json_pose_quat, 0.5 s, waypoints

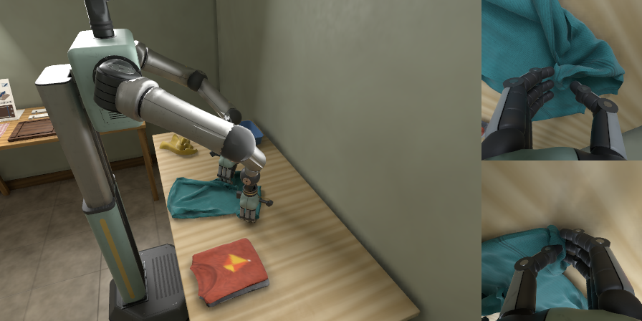R 465 -243 17, 4 4 -100, -63 -77 -6, 0, tips 0 -7 143, 23 6 145, 0 12 146, -23 6 144. L 442 -27 76, 1 0 -100, 76 65 1, 25, tips 0 22 145, 23 -20 147, 0 -20 147, -23 -20 147. Base. Camera 134 -1022 897, 28 77 -57, 94 -34 0
{"right": {"position": [0.465, -0.243, 0.017], "rotation": [0.026, -0.942, 0.335, -0.012], "gripper": 0.000, "thumb": [0.000, -0.007, 0.143], "index": [0.023, 0.006, 0.145], "middle": [0.000, 0.012, 0.146], "ring": [-0.023, 0.006, 0.144]}, "left": {"position": [0.442, -0.027, 0.076], "rotation": [0.007, 0.418, 0.908, 0.001], "gripper": 0.025, "thumb": [0.000, 0.022, 0.145], "index": [0.023, -0.020, 0.147], "middle": [0.000, -0.020, 0.147], "ring": [-0.023, -0.020, 0.147]}, "base": [0.000, 0.000, 0.000]}

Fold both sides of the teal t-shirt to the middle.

{"right": {"position": [0.465, -0.243, 0.014], "rotation": [0.026, -0.942, 0.335, -0.013], "thumb": [0.000, 0.000, 0.139], "index": [0.023, 0.004, 0.144], "middle": [0.000, 0.005, 0.144], "ring": [-0.023, 0.005, 0.144]}, "left": {"position": [0.442, -0.026, 0.092], "rotation": [0.006, 0.418, 0.908, 0.001], "gripper": 0.036, "thumb": [0.000, 0.027, 0.145], "index": [0.023, -0.026, 0.147], "middle": [0.000, -0.026, 0.147], "ring": [-0.023, -0.026, 0.147]}}
